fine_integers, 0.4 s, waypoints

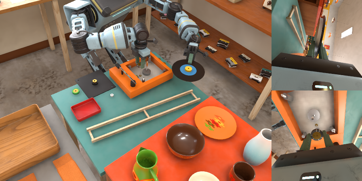R 551 -243 114, 0 1 -100, 97 -24 0, 39. L 765 -73 133, 43 -90 -1, 1 0 100, 13. Camera 1231 -1097 1030, -44 54 -72, 75 66 3
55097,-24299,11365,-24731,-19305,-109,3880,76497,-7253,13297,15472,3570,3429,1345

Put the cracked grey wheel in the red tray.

53364,-38155,13633,-24732,-19294,-111,0,76423,-7278,13369,15363,3545,3435,0
